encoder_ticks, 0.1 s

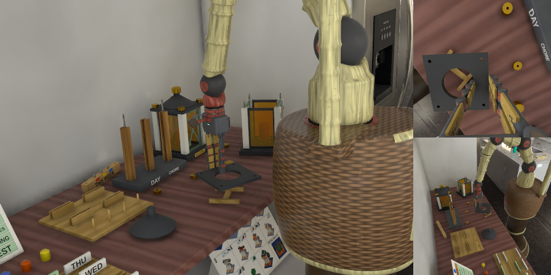R joints 10 25 46 95 -1 14 104, 497 -80 76, 1 -1 -100, 92 -38 1, 34. Torso joints 425. Base. Camera -476 1175 697, 60 -74 -31, -79 -61 -7
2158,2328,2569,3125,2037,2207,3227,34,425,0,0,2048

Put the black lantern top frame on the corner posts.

2186,2280,2541,3148,2041,2268,3229,21,425,0,0,2048
